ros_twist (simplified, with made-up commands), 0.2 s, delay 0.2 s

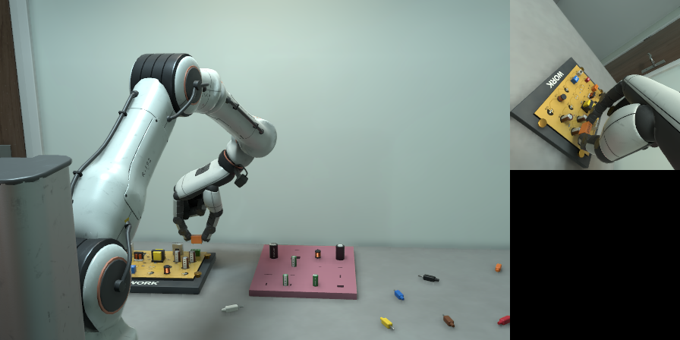R 738 -3 110, 26 7 -96, -3 100 6, 6, tips 31 46 177, 31 90 179, 8 57 91, -14 53 83, -30 54 77. Base. Camera -658 -344 593, 96 14 -23, 13 -99 -3

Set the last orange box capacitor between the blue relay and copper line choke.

twist: {linear: {x: -0.042, y: 0.231, z: -0.013}, angular: {x: 0.04, y: 0.02, z: 0.06}}
gripper: {position: 0.000}
thumb: {thumb_x: 0.000, thumb_y: 0.000, thumb_z: 0.000}
index: {index_x: 0.000, index_y: 0.000, index_z: 0.000}
middle: {middle_x: 0.000, middle_y: 0.000, middle_z: 0.000}
ring: {ring_x: 0.000, ring_y: 0.000, ring_z: 0.000}
little: {little_x: 0.000, little_y: 0.000, little_z: 0.000}
cmd_vel: {linear: {x: 0.000, y: 0.000}, angular: {z: 0.00}}
